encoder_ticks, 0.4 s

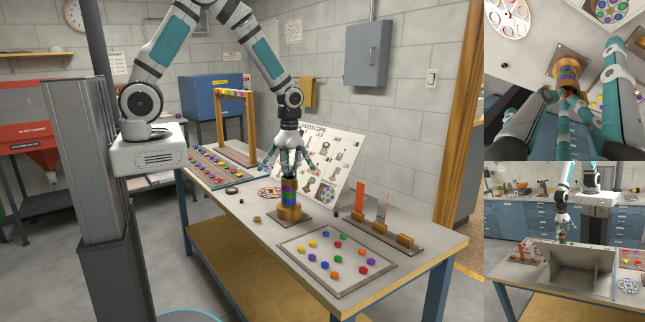R joints 2 29 118 -3 36 105, 505 -21 169, -6 -3 -100, -24 -97 4, 2, tips 0 -8 147, 96 -31 143, 7 7 147, -6 6 149, -96 -31 143. Torso joints 806. Base. Camera 121 -896 535, 23 92 -32, 96 -26 -6
2068,2377,3392,2012,2458,3243,2,0,-8,147,96,-31,143,7,7,147,-6,6,149,-96,-31,143,806,0,0,2048

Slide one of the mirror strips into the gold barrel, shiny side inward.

2068,2379,3391,2011,2457,3244,6,0,-9,147,95,-31,143,8,9,147,-7,8,148,-95,-31,143,806,0,0,2048
